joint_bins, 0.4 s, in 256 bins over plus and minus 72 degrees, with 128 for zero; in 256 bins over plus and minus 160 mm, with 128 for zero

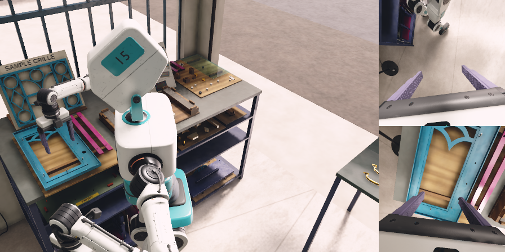R joints 80 52 -69 112 89 -105 110, 420 -236 123, -1 0 -100, -78 -62 1, 112. L joints 117 101 -93 131 102 -111 84, 260 420 168, 0 0 -100, -79 61 0, 128. Torso joints 372. Base. Camera 67 958 1123, -16 -77 -61, -99 17 4

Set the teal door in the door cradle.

127 132 129 123 127 128 107 144 125 120 126 131 129 134 136 175 128 128 128 128
